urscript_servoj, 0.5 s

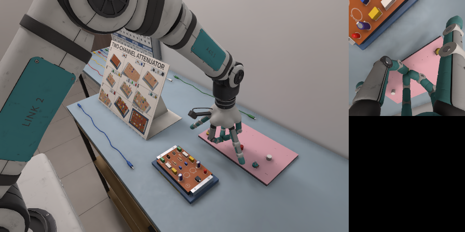R joints -3 40 93 0 46 4, 642 32 863, 0 0 -100, 100 -1 0, 4, tips 0 -10 133, 109 -36 133, 7 8 134, -7 8 134, -110 -36 132. Torso joints 653. Base. Camera 195 -317 1403, 47 64 -61, 77 -63 -7
servoj([-0.0527, 0.7022, 1.6224, 0.0021, 0.8101, 0.0655])
rq_move(248)
set_thumb([0.000, -0.010, 0.133])
set_index([0.109, -0.036, 0.133])
set_middle([0.007, 0.008, 0.134])
set_ring([-0.007, 0.008, 0.134])
set_little([-0.110, -0.036, 0.132])
set_torso([0.653])
set_base([0.000, 0.000, 0.0000])

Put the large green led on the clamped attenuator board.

servoj([-0.0240, 0.4912, 1.9595, 0.0023, 0.6885, 0.0366])
rq_move(255)
set_thumb([0.000, -0.008, 0.131])
set_index([0.110, -0.036, 0.132])
set_middle([0.005, 0.006, 0.132])
set_ring([-0.005, 0.006, 0.132])
set_base([0.000, 0.000, 0.0001])
